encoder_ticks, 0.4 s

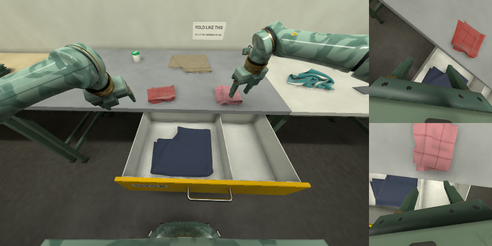R joints 114 36 -106 78 -110 91 -5, 630 -239 946, 16 3 -99, 32 -95 3, 64. L joints 90 52 -71 120 100 -117 -55, 539 242 966, 46 9 -89, 38 -92 10, 85. Torso joints 247. Base. Head 0 50. Camera 182 0 1276, 64 0 -77, 0 -100 0
3348,2463,844,2933,796,3078,1989,64,3071,2639,1242,3411,3190,722,1422,85,247,0,0,2048,2048,2621

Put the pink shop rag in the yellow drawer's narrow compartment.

3307,2384,854,2685,812,3073,1987,64,3023,2682,1311,3383,3112,819,1136,85,247,0,0,2048,2049,2620
